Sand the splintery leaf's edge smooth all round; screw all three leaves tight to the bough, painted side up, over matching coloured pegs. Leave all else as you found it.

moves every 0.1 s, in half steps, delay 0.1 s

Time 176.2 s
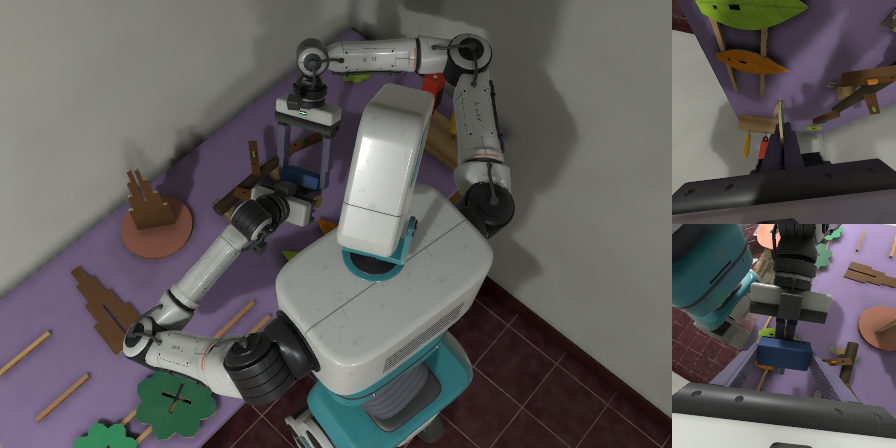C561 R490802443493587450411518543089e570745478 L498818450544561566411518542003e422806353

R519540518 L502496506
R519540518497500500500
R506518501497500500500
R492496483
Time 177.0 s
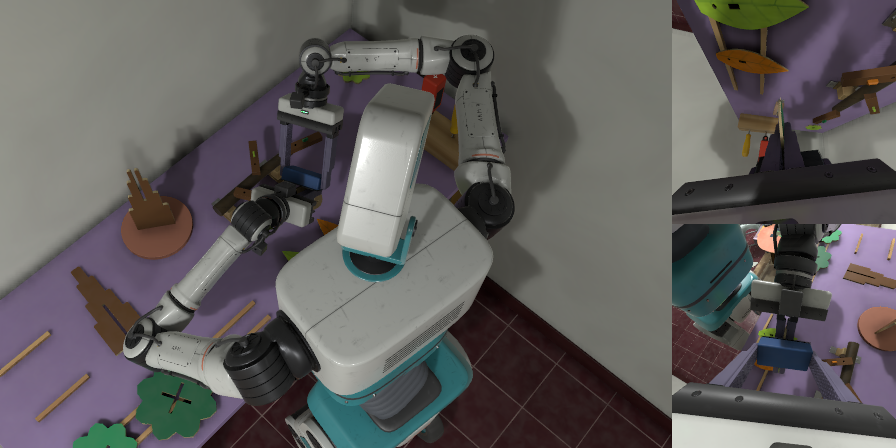C561 R491803444492585449411518542089e571745478 L497818450544560567411518542003e422807352

R521542522
R519540518
R504516499500500500500 L500492503503500500500
R491494482500500500500
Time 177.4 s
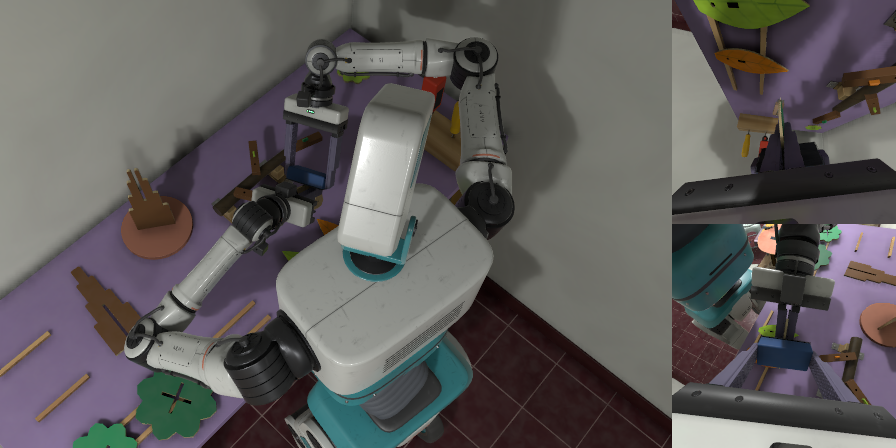C561 R494808448491584446411518542089e574749479 L498819451544560567411518542003e422807353

R484480469
R484480469
R496502488 L502496506500500500500
R510528507496500501500
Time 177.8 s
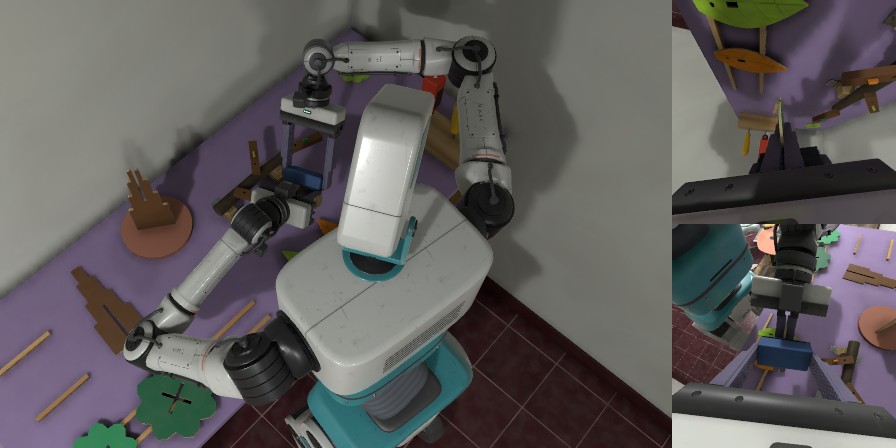C561 R492804445491585447411517543089e572746478 L498818450544558568411518542003e422807352

R520542520
R519540518497500500500
R504516499
R491492482 L501492504
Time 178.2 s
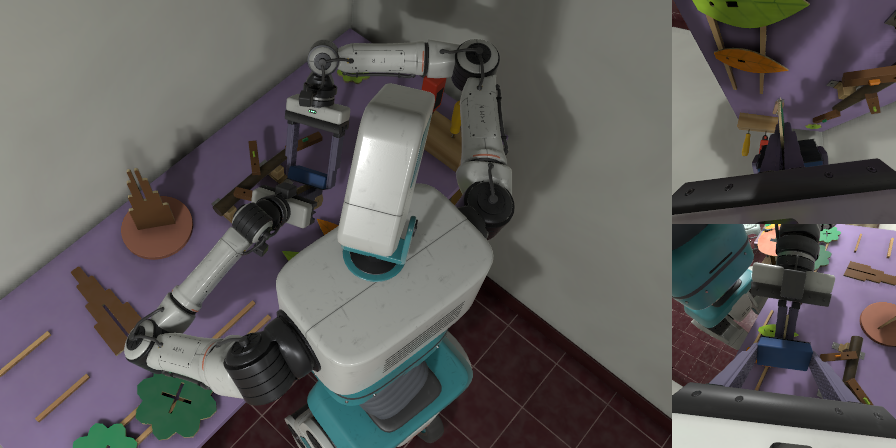C561 R494809449490583445411518542089e575750479 L498819451544559568411518542003e422807352

R490490477
R495498484
hold
hold
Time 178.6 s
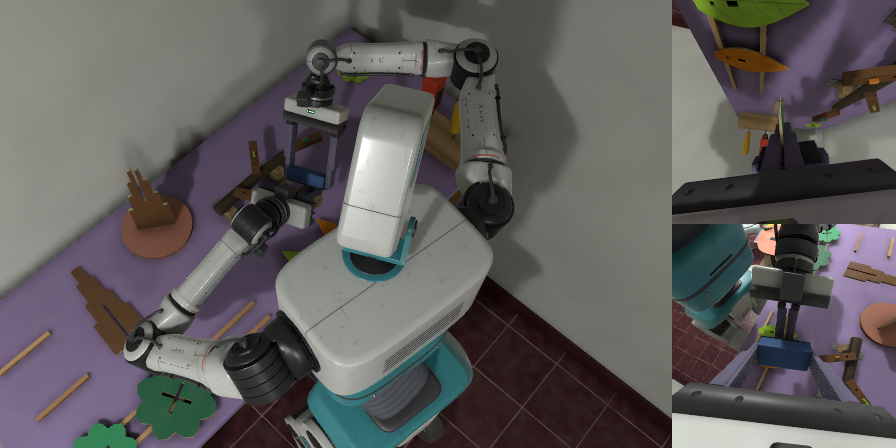C561 R493807447491584446411518543089e574749479 L498818450544558568411518542003e422807351

R490494480 L501496504500500500500
R486486475497500502500 L502496506502500499500
R495500486
R507522502494500502500 L502496506502498499500
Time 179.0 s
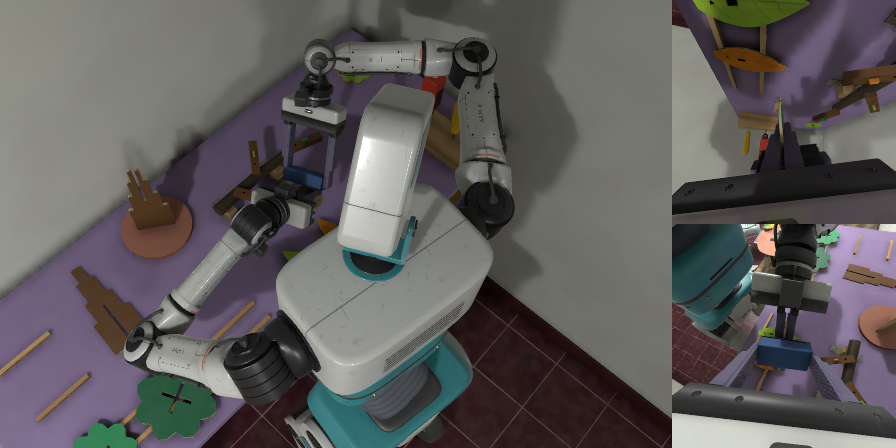C561 R492805446491584446411517543089e573748479 L498818450544558569411518542003e422807351

R514534512
R516532511
R505514496497500500500 L501492504504500499500
R494496482497500500500
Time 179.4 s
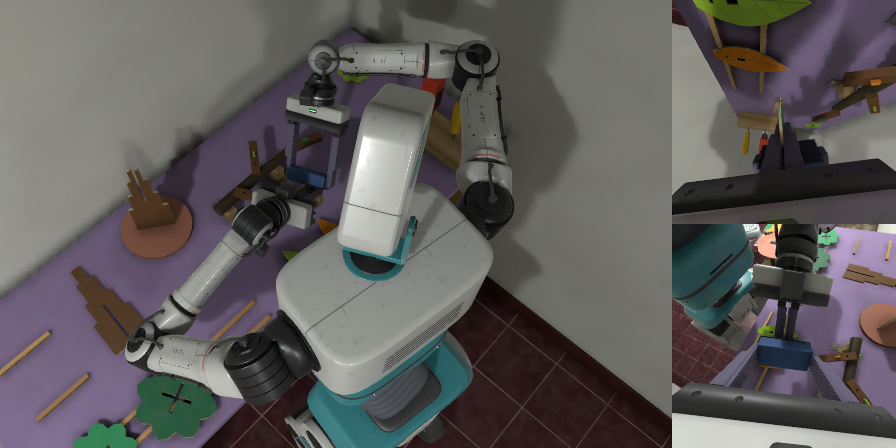C561 R494809449490582444411517542089e576750479 L498819451544557569411518542003e423808351

R486486475
R486486475
R495500486497500502500 L502496506502500499500
R503516498494500502500
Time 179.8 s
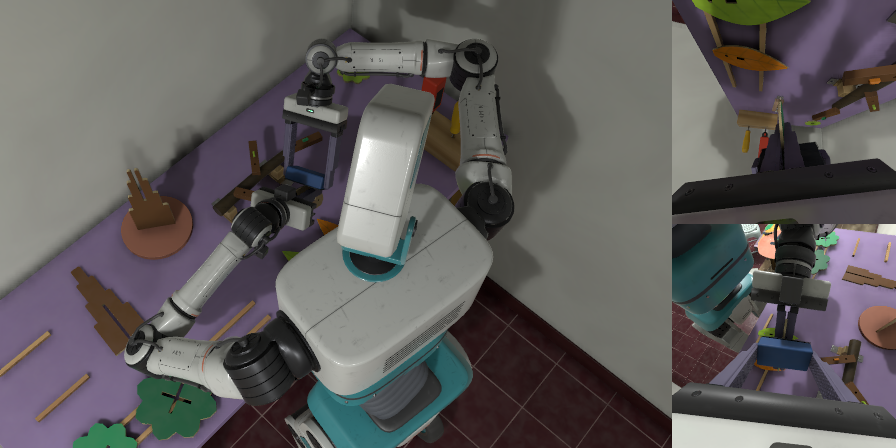C561 R492806447490583445411518543089e574749479 L498818451544556570411518542003e423808350

R504524505
R502524509
R500514497 L501490504504500499500
R504500485498500501500
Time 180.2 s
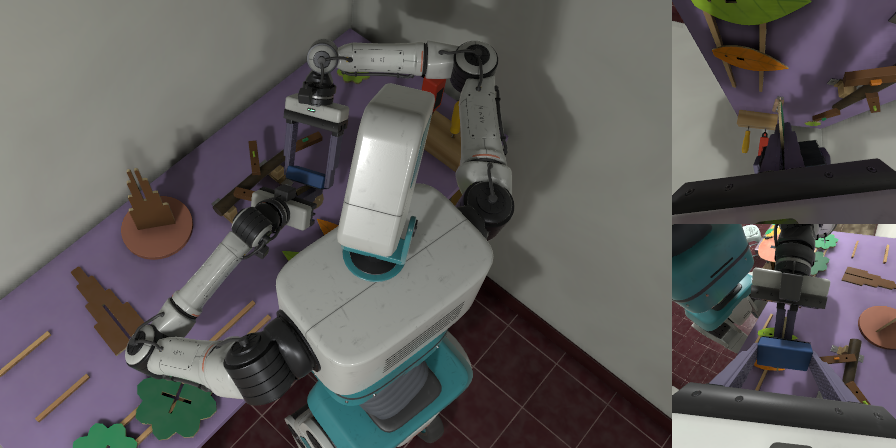C561 R493808448489581442411518542089e575751479 L498819451545556570411518542003e423809350

R508492477
R508490474
R502504486 L498498507500498500500
R493516500
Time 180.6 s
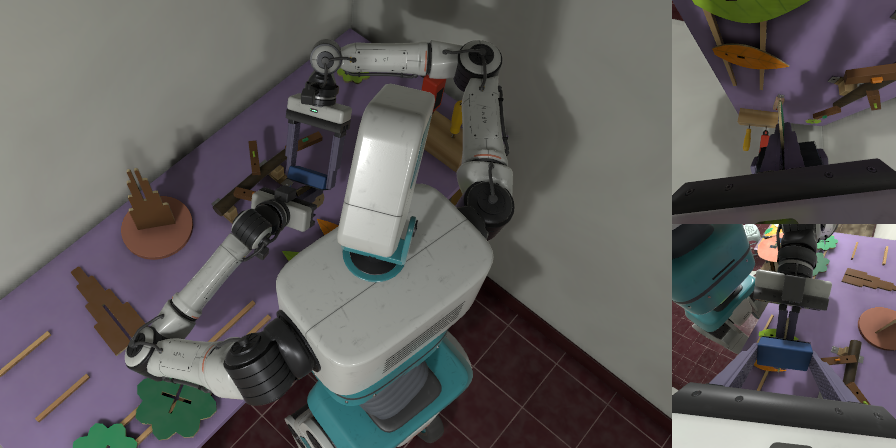C561 R494806446488581443411517543089e577750479 L498818451545554571411518543003e423809349

R489524508
R487524510
R496512498498502501500 L504490505
R508498484 L504490505504500499500
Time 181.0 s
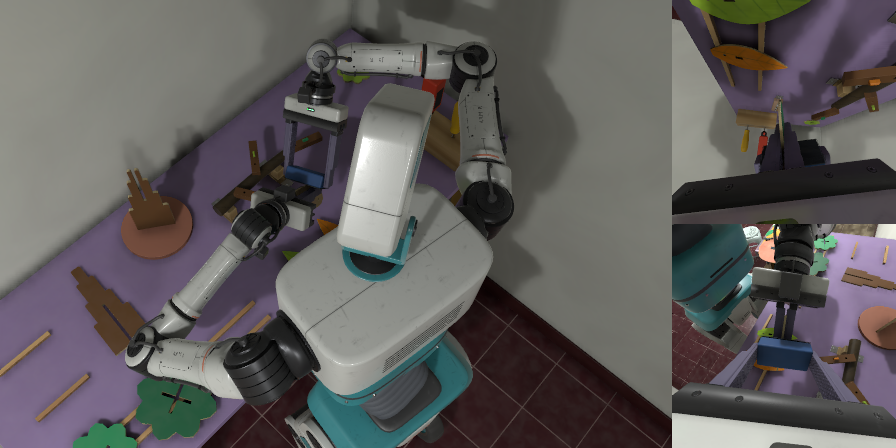C561 R492808449489581442411518542089e574751479 L497819451544555571411518542003e423809349

R520492473
R522492469
R504504485 L498496507
R484516502493498500500
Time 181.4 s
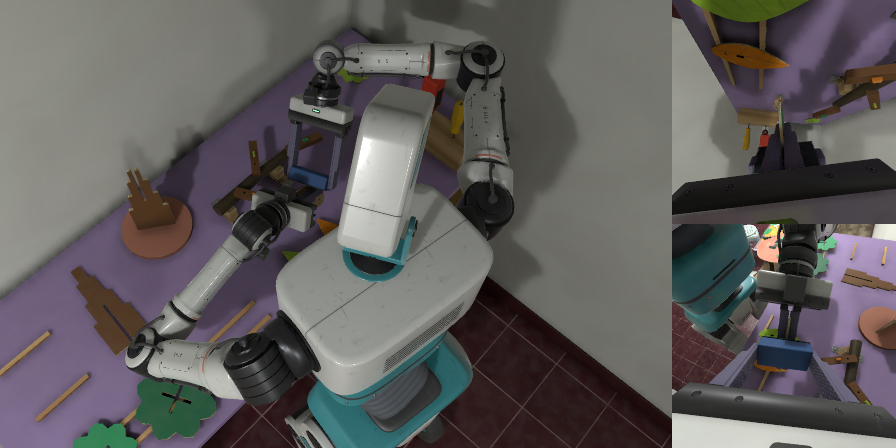C561 R495806446487581443411517543089e578750479 L498818451545554572411518542003e423809349

R474524512
R472522513
R492510496
R513500480e517494500
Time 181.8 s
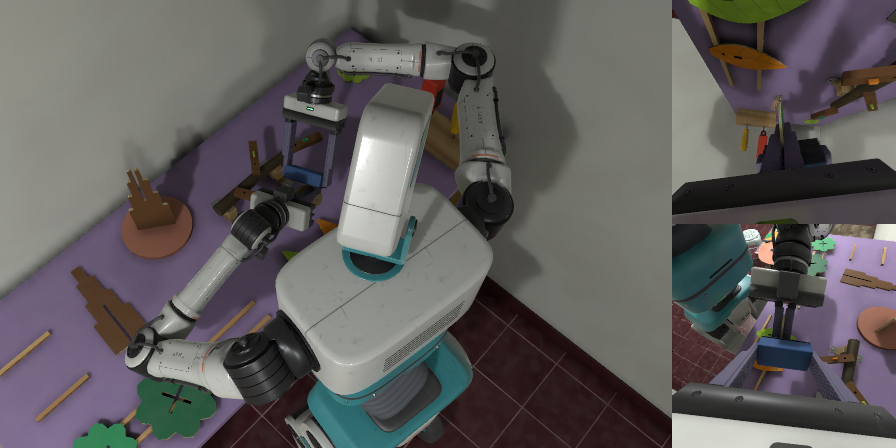C561 R491808449489580441411518542089e573752479 L497818451544554572411518541003e423809349

R514498479
hold
hold
R502506489
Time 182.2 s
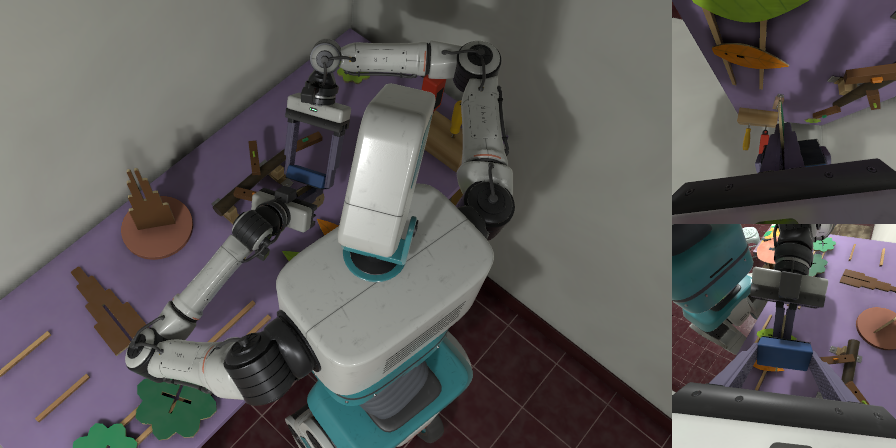C561 R493807448487581442411517543089e576751479 L498818451545554572411518542003e423809348

R503502490
R505486504
R508472517498496501500 L498498507503500500500
R512480516502482513500 L500504500504506509500
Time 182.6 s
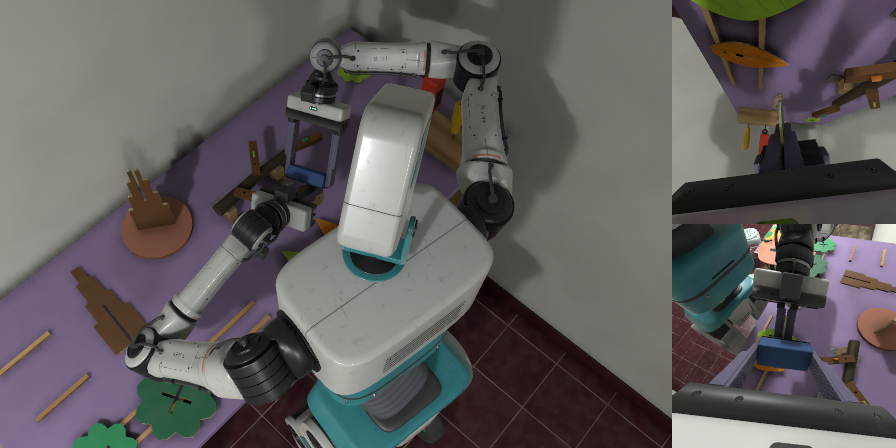C561 R493806448488580441411517542089e576750479 L498817451545553572411518542003e423809349

R521498504506464528500 L499504498509514518500
R527508500508446544500 L500502500515520526500
R532512499510432553500 L500502500518524531500
R535514496511428554500 L502502499520524533500
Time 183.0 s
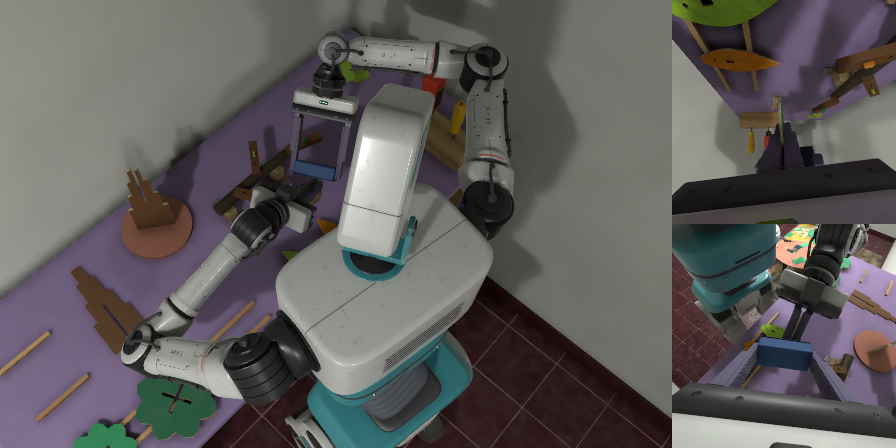C561 R498804450487580441402496518089e581753479 L498817452545553572414503551003e421806350

R535512496512428556500 L499502498520524533500
R533512498512428556500 L499500498520524533500e480468507
R533512498512428556500 L502500499520526533500
R533512498511430554500e534516492 L500500500520526533500
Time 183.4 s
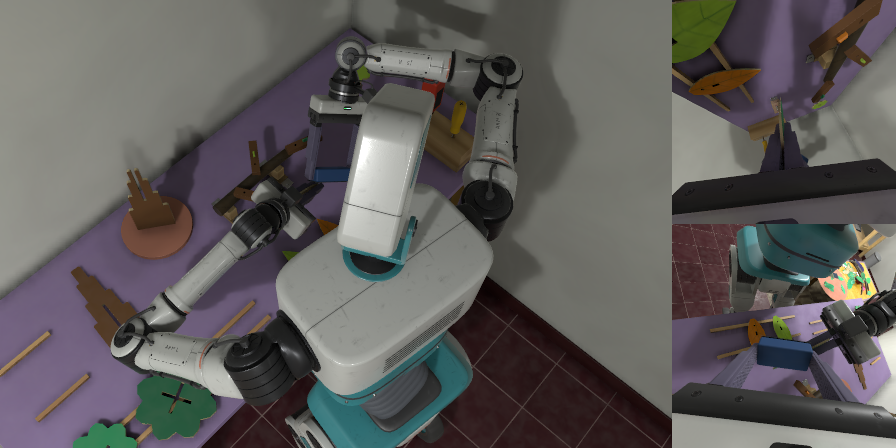C561 R505807449485579441418457463089e589759478 L498817451544554572428473564003e417801351

R533512498511434552500e536510491 L500500500520524533500
R531514494511432552500 L500500500520524533500
R524520489511432552500 L500500500520524533500
R507540472508452537500 L500500500520526533500
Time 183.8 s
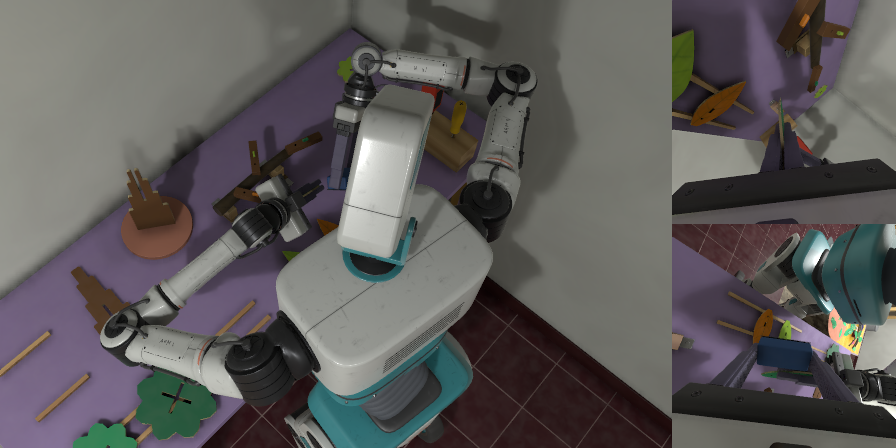C561 R512810449485578440471438427089e597762476 L498818451544554572452447570003e414795352

R487564452504476519500 L500500500520526533500
R469582436502490509500 L497502500517524532500
R460586430 L499500498518524531500
R467574442 L500500500515520526500
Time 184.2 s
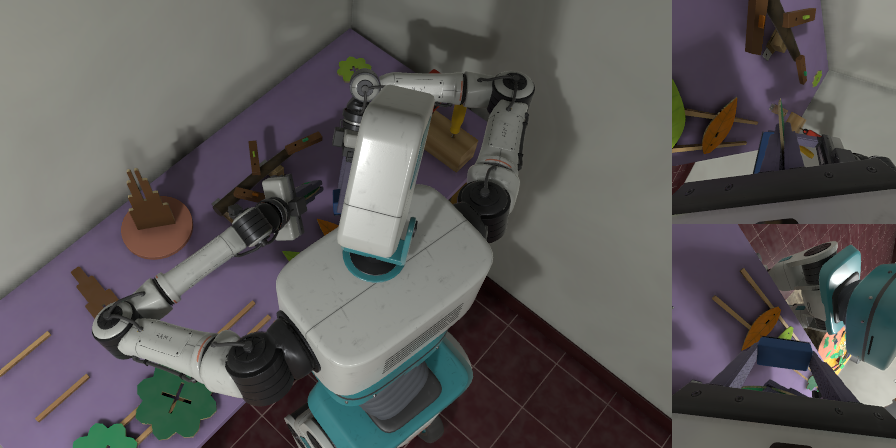C561 R510824439485578439502438421089e596769476 L498818452544555571482428567003e412790354

R477552460 L500500500512514519500
R487526480 L502500499506508511500
R495508494
R500500500
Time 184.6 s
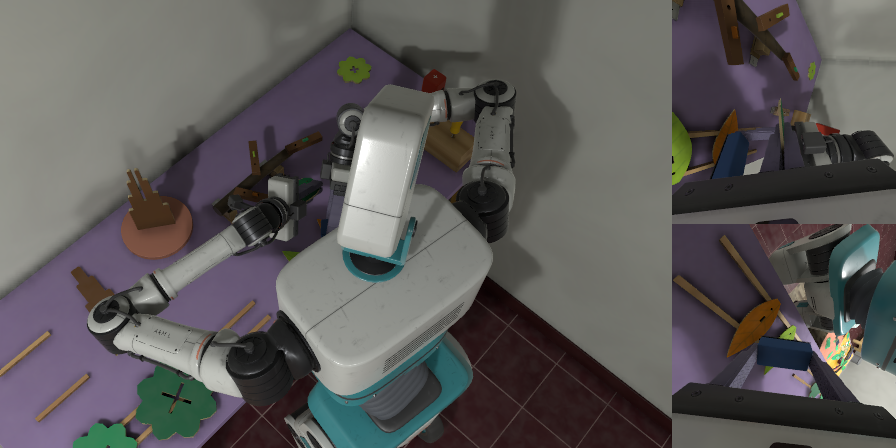C561 R505836429484578439502438421089e590775476 L498818451544555571501421561003e411786355

hold
R502494503
R510474520
R523450540
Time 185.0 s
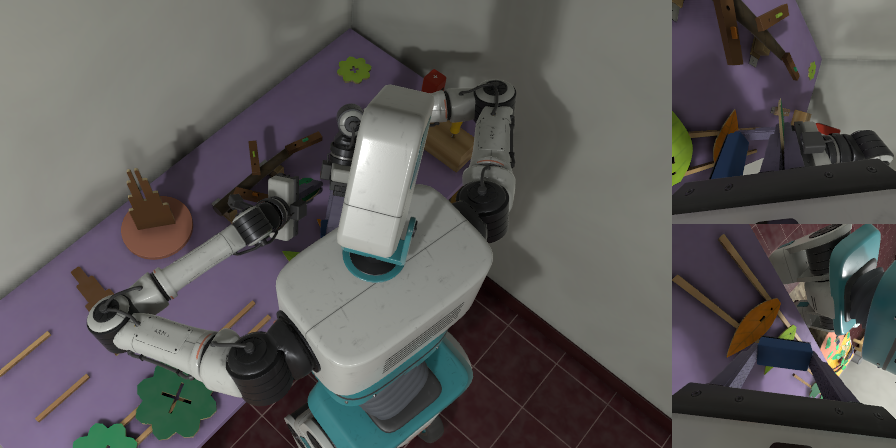C561 R505835429484578439501438421089e590774476 L498818451544555571501421561003e411786355

R533426560e535460496
R539412568499502498500
R530418563501510492500
R516434551504524485500 L500502500501502502500
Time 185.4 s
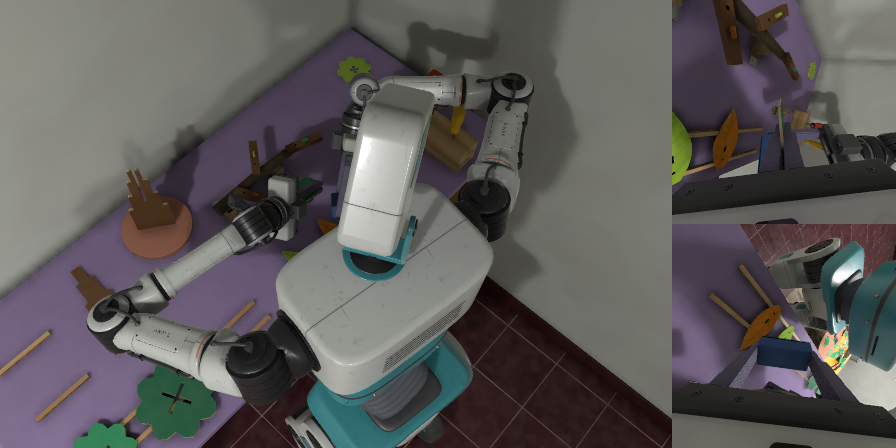C561 R512820442483578439501438421089e597767475 L498817451544555571501421561003e411786355

R492456533506548471500 L499502498506514518500
R475476516507570460500 L499504496510530537500
R466488508509576456500 L498506494513544550500
R465490506509576458500 L497510492514552559500e496408538
